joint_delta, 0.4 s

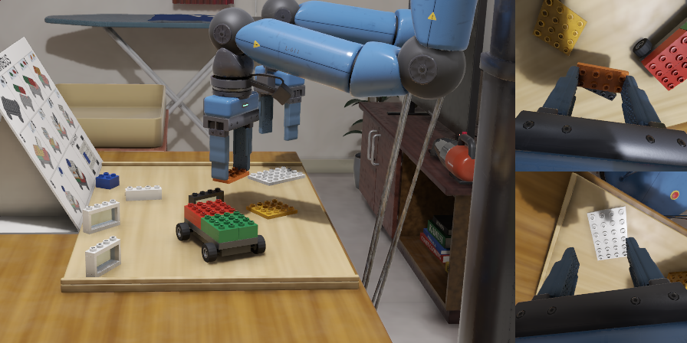R joints 1 -26 124 0 -98 -38, 273 -219 104, 0 0 -100, -60 80 0, 62. L joints -29 -2 103 1 -101 -5, 378 45 102, 0 -1 -100, 57 82 -1, 56. Torso joints 799. Base. Camera 450 1410 482, -8 -96 -27, -100 8 2

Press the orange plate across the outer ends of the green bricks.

L663445559495496154489 B500500500
